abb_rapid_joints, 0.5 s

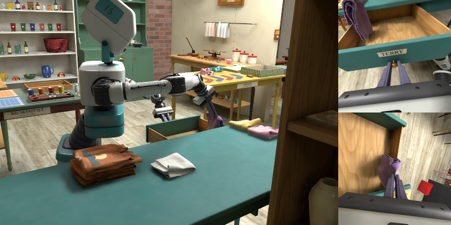R joints 96 3 -99 65 -105 58 -44, 655 71 825, 52 22 -83, 76 33 56, 5. L joints 37 74 -64 101 -56 38 -74, 447 242 675, 29 -71 -64, -92 -39 1, 21. Torso joints 214. Base. Camera 73 -1564 1350, 18 94 -29, 98 -19 2
T_ROB_R: MoveAbsJ [95.8,3.1,-99.5,65.1,-104.7,58.2,-44.4], vmax, fine, tool0;
T_ROB_R: g_MoveTo 5.3;
T_ROB_L: MoveAbsJ [37.0,74.1,-64.4,101.0,-55.6,37.9,-74.3], vmax, fine, tool0;
T_ROB_L: g_MoveTo 21.4;
Set_torso [213.9];
Set_base [0.0,0.0,0.0];

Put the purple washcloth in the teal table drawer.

T_ROB_R: MoveAbsJ [93.6,2.8,-100.6,64.1,-106.1,56.2,-44.2], vmax, fine, tool0;
T_ROB_R: g_MoveTo 3.6;
T_ROB_L: MoveAbsJ [37.0,74.1,-64.4,100.9,-55.6,37.7,-74.2], vmax, fine, tool0;
T_ROB_L: g_MoveTo 0.4;
